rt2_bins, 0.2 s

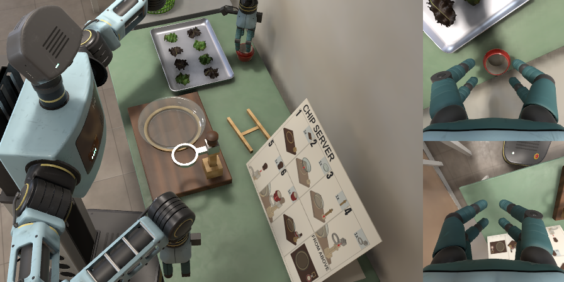R 362 -298 200, 0 0 -100, -12 99 1, 18, tips 19 -17 131, 19 17 131, -19 17 131, -19 -17 131. L 503 549 88, -1 -1 -100, 16 99 -2, 60, tips 18 38 131, 19 -38 131, -19 -38 131, -19 38 131. Base. Camera 455 -683 1200, -3 58 -81, 100 6 1

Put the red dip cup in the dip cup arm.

0 128 128 128 128 128 128 213 128 128 128 128 128 128 128 128 128 128 128 128 128 128 127 128 128 128 116 128 128 128 128 128 128 128 128 128 128 128 128 128 128 128
